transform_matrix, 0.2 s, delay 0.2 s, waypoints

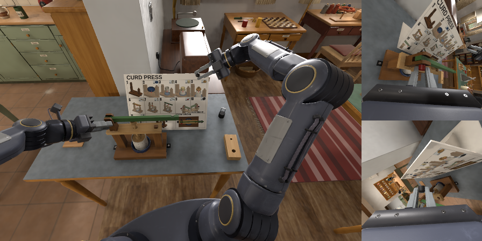R 588 -275 310, 34 73 -59, -59 -32 -74, 17. L 489 141 227, 40 -70 -59, -17 -69 70, 16. Base. Head -17 50. Camera 45 -22 711, 61 -19 -77, -30 -95 0
right matrix: 0.731 -0.592 0.338 0.588 -0.599 -0.321 0.734 -0.275 -0.326 -0.739 -0.589 0.310; gripper: 0.017
left matrix: 0.900 -0.172 0.400 0.489 0.180 -0.689 -0.702 0.141 0.397 0.704 -0.589 0.227; gripper: 0.016
base: 0.000 0.000 0.000
head: -0.301 0.878

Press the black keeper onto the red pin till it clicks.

right matrix: 0.951 -0.184 0.250 0.584 -0.310 -0.576 0.757 -0.221 0.004 -0.797 -0.604 0.310; gripper: 0.000
left matrix: 0.897 -0.182 0.403 0.491 0.180 -0.682 -0.709 0.140 0.404 0.709 -0.578 0.227; gripper: 0.001
head: -0.296 0.878
